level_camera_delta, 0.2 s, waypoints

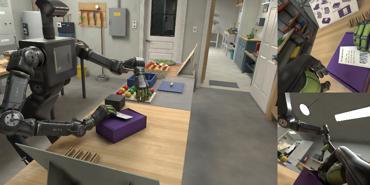R -136 519 1078, 67 38 64, 28 -93 25, 0, tips 15 39 124, 22 49 125, 5 51 124, -12 50 122, -28 49 109. L 14 460 1145, 0 100 0, -25 0 97, 16, tips 15 -31 124, 21 -62 125, 4 -62 125, -13 -63 121, -28 -65 109. Base. Camera 617, 1 34 94, 100 -3 0

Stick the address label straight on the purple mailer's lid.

R500499499500510500500t502518493i499493497m500499499r500498499l500501500 L500500500500500500499t500500500i500500500m500499500r500500500l500500500 B500500500
